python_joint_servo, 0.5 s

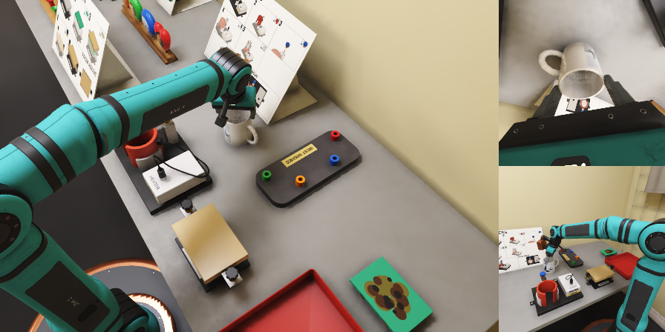R joints -36 -6 114 13 56 -37, 511 381 100, 13 32 -94, -93 38 0, 80. Camera 344 -357 867, 15 58 -80, 96 -29 -2
arm.servo_j([-0.633, -0.100, 1.981, 0.221, 0.971, -0.650])
arm.gripper.move(0.080)

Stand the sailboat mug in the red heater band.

arm.servo_j([-0.697, -0.166, 1.883, 0.091, 1.083, -0.279])
arm.gripper.move(0.070)
